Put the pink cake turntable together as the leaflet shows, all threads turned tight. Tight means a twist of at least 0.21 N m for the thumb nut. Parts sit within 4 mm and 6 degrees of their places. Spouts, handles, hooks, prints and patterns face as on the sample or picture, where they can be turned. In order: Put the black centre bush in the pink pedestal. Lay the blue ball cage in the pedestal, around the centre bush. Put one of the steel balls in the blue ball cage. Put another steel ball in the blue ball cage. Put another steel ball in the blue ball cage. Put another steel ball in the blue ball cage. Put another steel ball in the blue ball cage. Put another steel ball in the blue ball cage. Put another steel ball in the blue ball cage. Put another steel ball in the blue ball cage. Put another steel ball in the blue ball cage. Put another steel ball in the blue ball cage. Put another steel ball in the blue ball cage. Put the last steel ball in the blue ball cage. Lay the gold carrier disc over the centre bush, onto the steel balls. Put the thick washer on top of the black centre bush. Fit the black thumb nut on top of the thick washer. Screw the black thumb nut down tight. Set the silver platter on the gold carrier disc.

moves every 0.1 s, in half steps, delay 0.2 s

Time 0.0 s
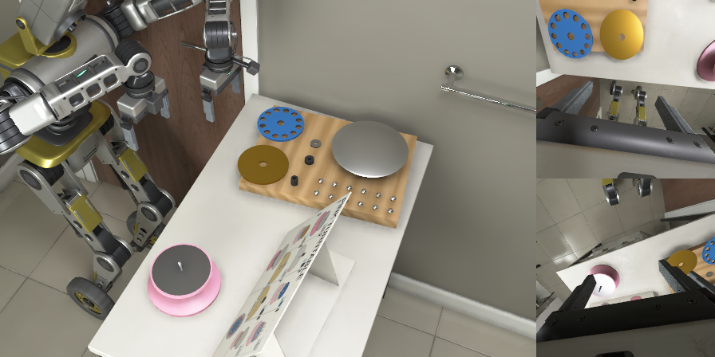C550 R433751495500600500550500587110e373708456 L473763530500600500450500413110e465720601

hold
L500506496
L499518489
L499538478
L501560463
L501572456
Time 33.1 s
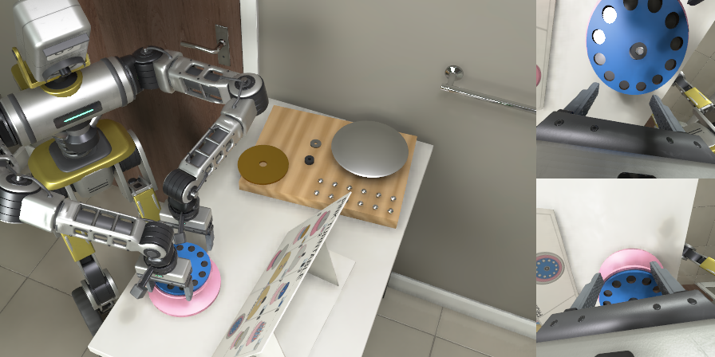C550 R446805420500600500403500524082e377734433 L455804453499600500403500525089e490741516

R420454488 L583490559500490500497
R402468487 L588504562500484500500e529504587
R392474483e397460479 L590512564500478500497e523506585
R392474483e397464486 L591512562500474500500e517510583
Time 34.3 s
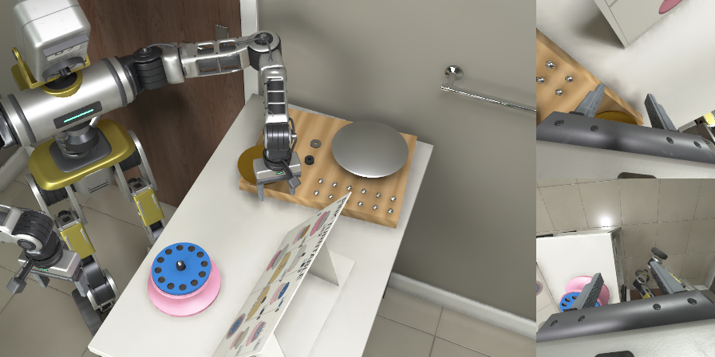C550 R391786411501600500403500524082e321717426 L512806493500600499405499470071e499746564

L589512561501476498497
L585510560501482498500
L565508546500488500497
L544506528500494500500
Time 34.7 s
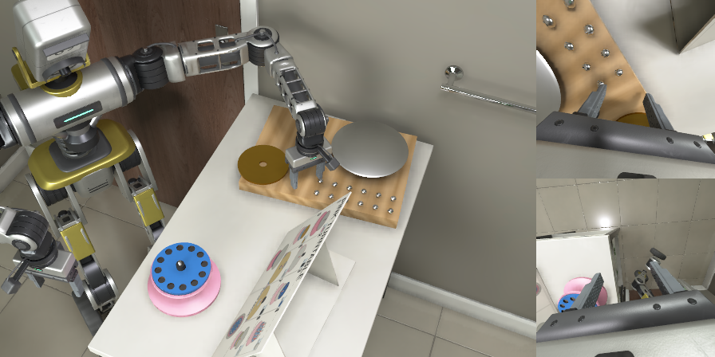C550 R390785411500600500403500524082e320718425 L530808505499600500411499454065e499747570

L522502513501498498497
hold
L500500500500500500497
hold
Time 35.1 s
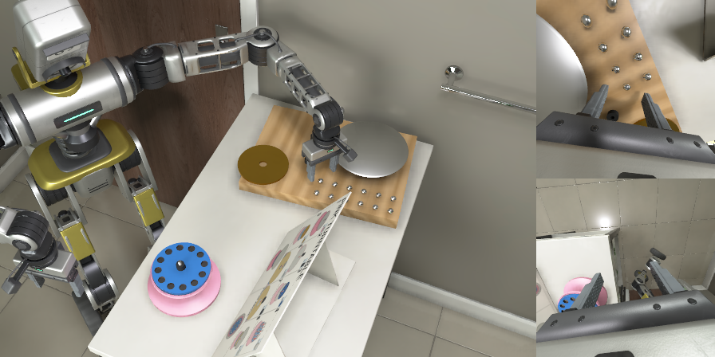C550 R390785411500600500403500524082e320718425 L538809511499600500413499450059e498748571

L498500499500500500497
hold
L500500500500500500497
hold
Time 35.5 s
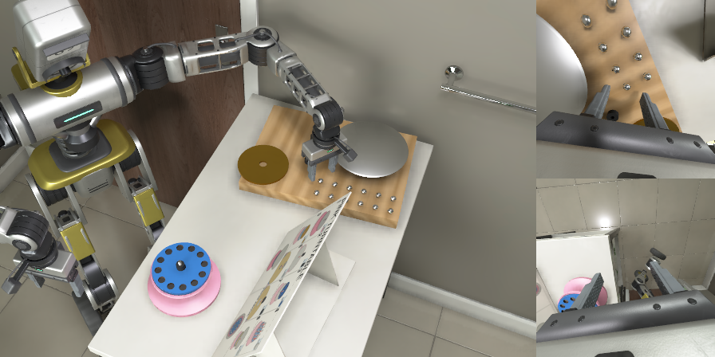C550 R390785411500600500403500524082e320718425 L538809511499600500413499450053e498748571

L500500500500500500497
hold
L500500500500500500497
hold
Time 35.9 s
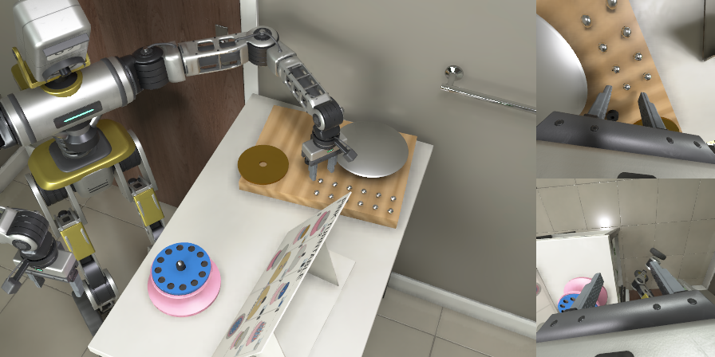C550 R390785411500600500403500524082e320718425 L538809511499600500413499450047e498748571

L500500500500500500497
hold
L500500500500500500497
hold
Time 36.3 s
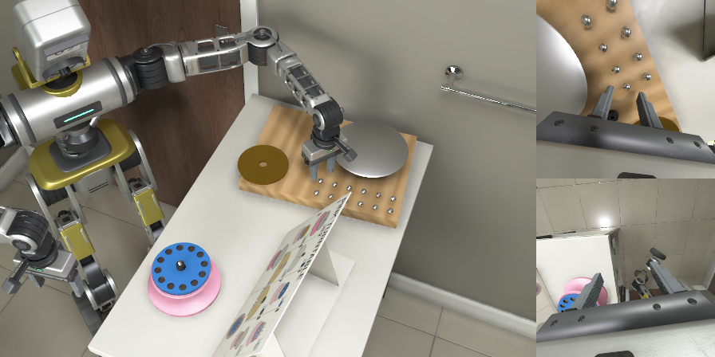C550 R390785411500600500403500524082e320718425 L538809511499600500413499450041e498748571

L500500500500500500497
hold
L500500500500500500497
hold
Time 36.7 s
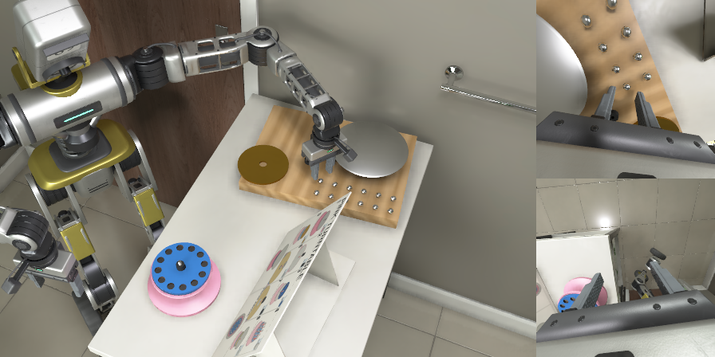C550 R390785411500600500403500524082e320718425 L538809511499600500413499450035e498748571

L500500500500500500496
L500506500
L498518499
L500528497
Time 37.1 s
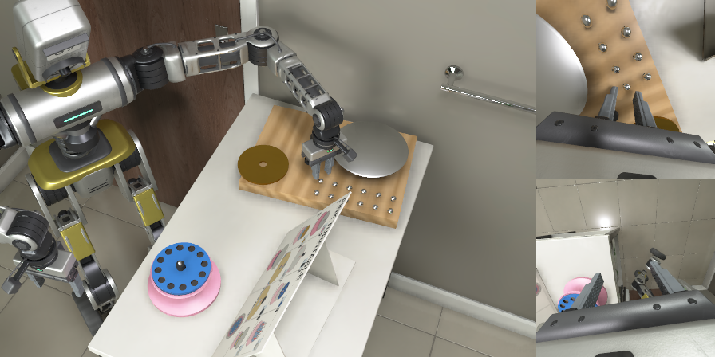C550 R390785411500600500403500524082e320718425 L538809511499600500413499450028e498748571

Re500502500 L500530497e501498496
L500524497
L500514497
hold
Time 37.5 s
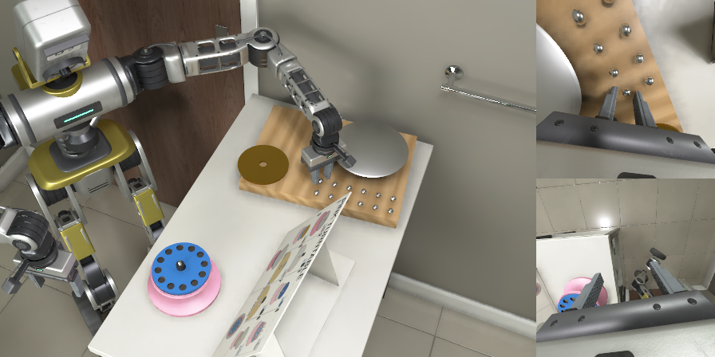C550 R390786411500600500403500524082e320718425 L538815510499600500413499450028e498749570

hold
L500500500500500500483
hold
hold
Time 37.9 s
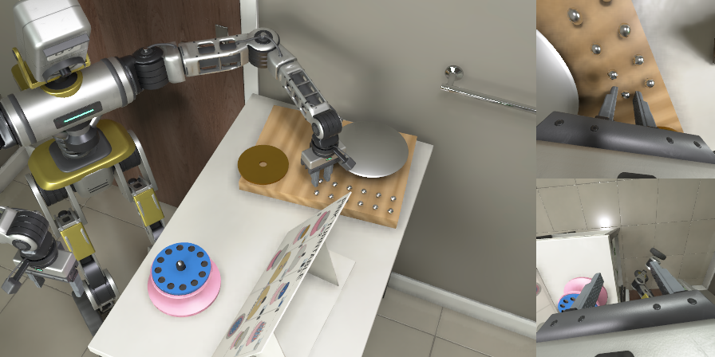C550 R390785411500600500403500524082e320718425 L537816510499600500413499450025e499749570

hold
L498496499500500500495
L493478495
L484460484
L461454458
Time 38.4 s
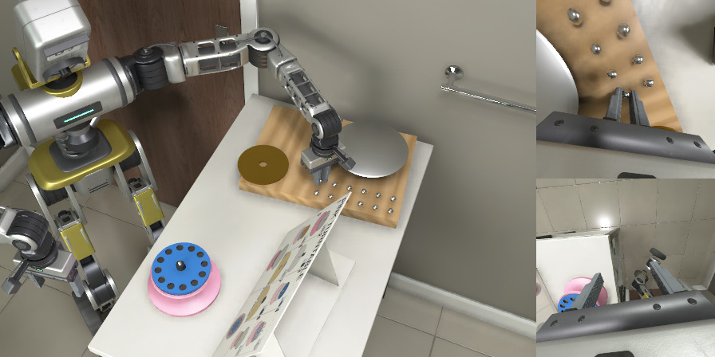C550 R390785411500600500403500524082e320718425 L537815510499600500413499450014e499749570

L439458434
L428472422
L425484420
L425490420e505482445
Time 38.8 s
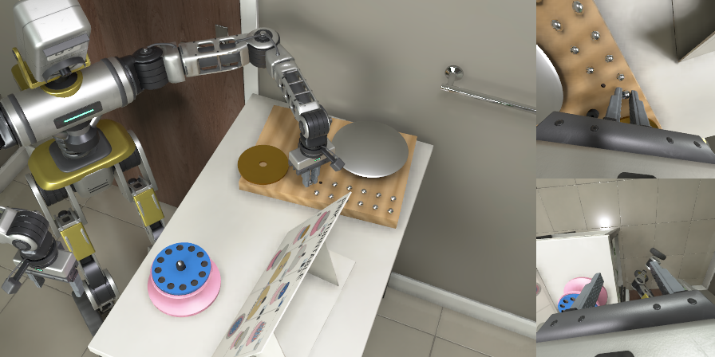C550 R390785411500600500403500524082e320718425 L527806499500600500413500450014e499747567

L425490420
L425490420
L425490420
L425490420
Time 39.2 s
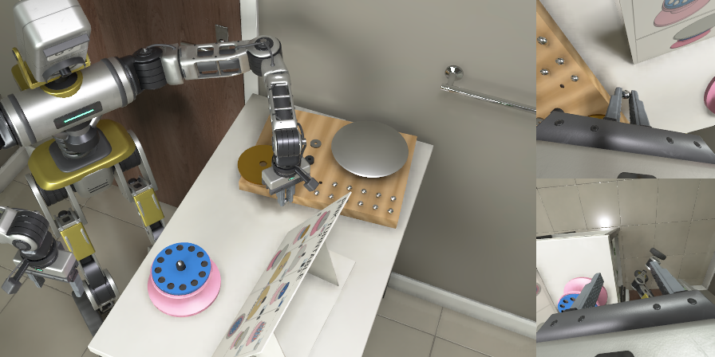C550 R390785411500600500403500524082e320718425 L508803479500600500413500450014e500743551

L426490421
L426490421e482486418
L425490420e476486417
L426488418498500499500e468486416
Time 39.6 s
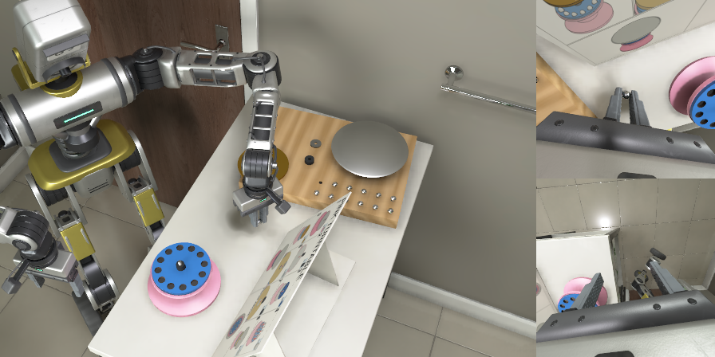C550 R390785411500600500403500524082e320718425 L492801462499600500413499450014e498741533

L425490420
L426488421
L426490421
L425492420
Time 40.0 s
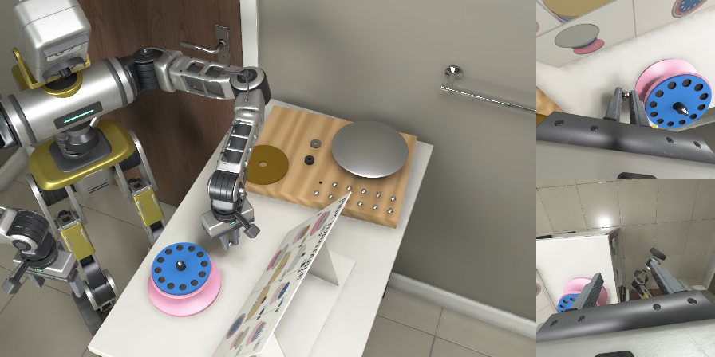C550 R390786411500600500403500524082e320718425 L477799446500600500413500450014e492739519

L429498423
L446508442e447502443
L467518464
L486512482
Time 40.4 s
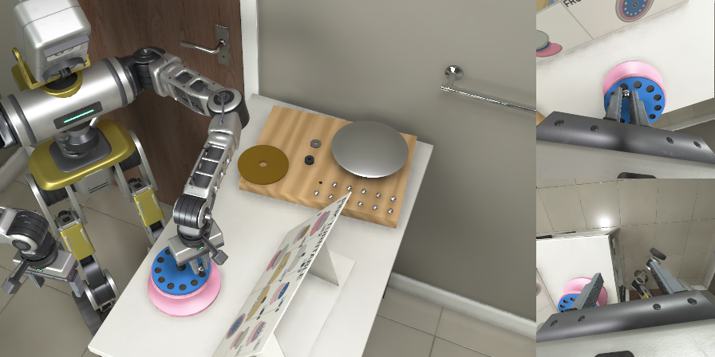C550 R390785411500600500403500524082e320718425 L461798429500600500413500450014e479740501

hold
hold
hold
hold
L502510501
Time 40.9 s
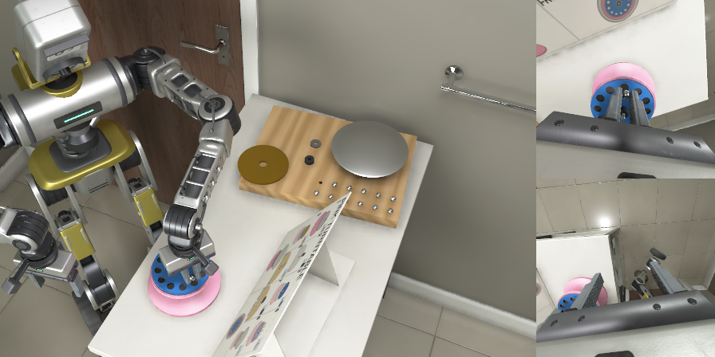C550 R390785411500600500403500524082e320718425 L458800426500600499413499450014e474741496

L503520502
L502524504
L502522504
L502516501
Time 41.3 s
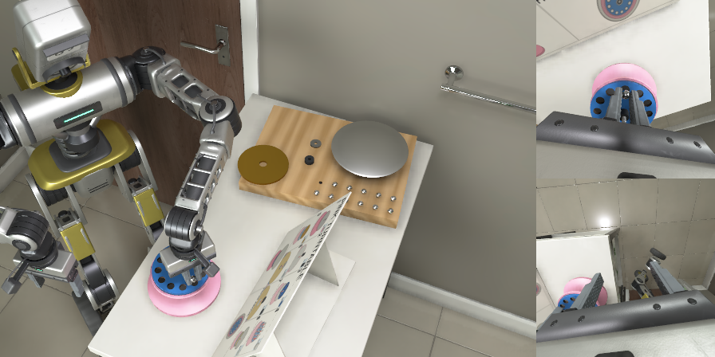C550 R390785411500600500403500524082e320718425 L459803426500600499413500450014e475742497

L500508500
L498504496
L496502495
hold
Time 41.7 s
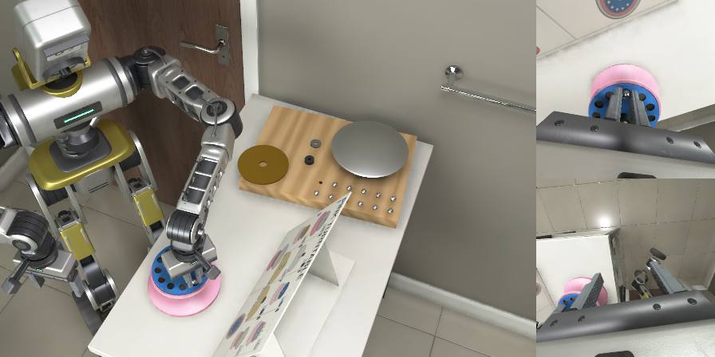C550 R390785411500600500403500524082e320718425 L459806426500600499413499450014e475744497

L498498499500500500510
L500498500500500500508
hold
L500500500
